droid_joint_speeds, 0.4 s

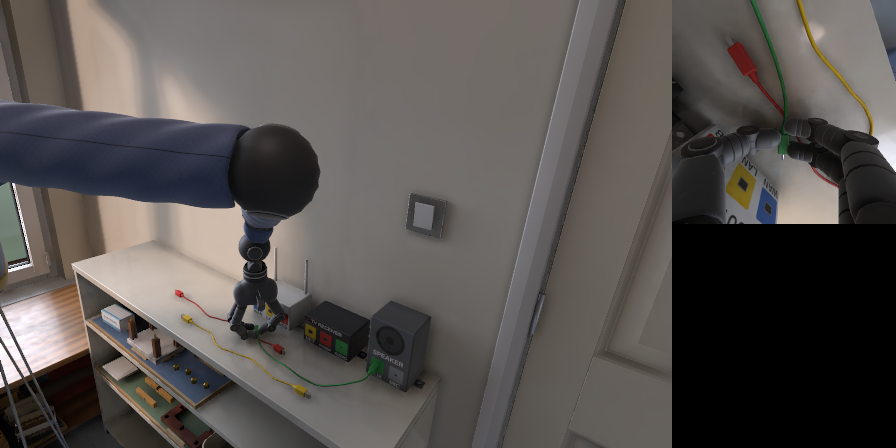R joints 92 57 -118 116 -62 -12 -5, 625 -343 7, 5 5 -100, -88 48 -2, 5, tips 0 -15 158, 15 9 161, -15 15 159. Torso joints 748. Camera 111 -1080 652, 69 64 -34, 69 -72 6

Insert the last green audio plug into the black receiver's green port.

[0.06, 0.08, 0.00, 0.13, -0.06, 0.03, -0.33, 1.00, 0.000, 0.000, 0.000, 0.000, 0.000, 0.000, 0.000, 0.000, 0.000, 0.000]
